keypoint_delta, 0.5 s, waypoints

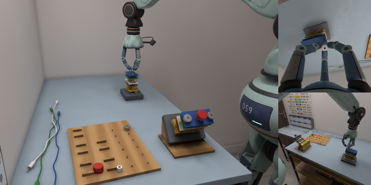R -27 246 1121, -1 100 -1, -50 -2 -87, 17, tips 0 -16 146, 14 8 147, -14 8 146. Base. Camera 405, 0 32 95, 100 0 0

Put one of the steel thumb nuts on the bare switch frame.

R497514501497499484513500510t500506497i492495496m508496496 B500500500
